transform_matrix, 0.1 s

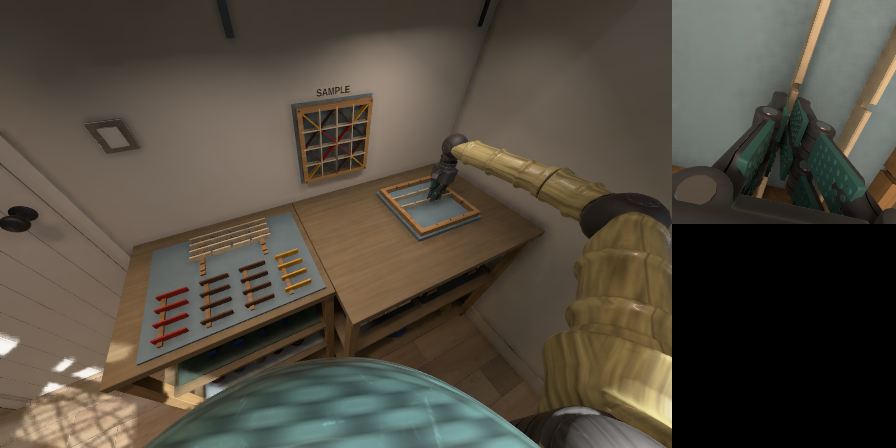R 869 -525 852, 1 1 -100, 96 29 1, 5. Base. Camera 131 -10 1456, 71 -8 -70, -11 -99 0
matrix: -0.294 0.956 0.011 0.869 0.956 0.294 0.009 -0.525 0.006 0.013 -1.000 0.852; gripper: 0.005
base: 0.000 0.000 0.000

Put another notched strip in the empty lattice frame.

matrix: -0.293 0.956 0.012 0.868 0.956 0.293 0.001 -0.523 -0.003 0.012 -1.000 0.846; gripper: 0.000
